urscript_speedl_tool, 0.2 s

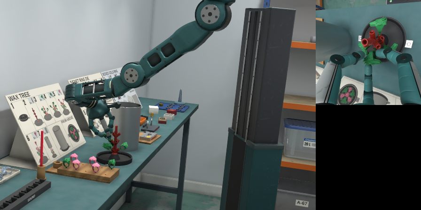R -173 460 1737, 35 89 30, -58 46 -68, 31, tips 0 -18 153, 24 14 152, -22 13 153. Base. Camera 570, 2 19 98, 100 -8 0

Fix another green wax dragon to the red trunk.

speedl(in_tool([0.000, 0.000, 0.000, 0.00, 0.00, 0.00]), a=5)
rq_move(196)
set_thumb([0.000, -0.010, -0.005])
set_index([0.016, 0.008, 0.000])
set_middle([-0.004, 0.002, -0.005])
set_base([0.000, 0.000, 0.00])
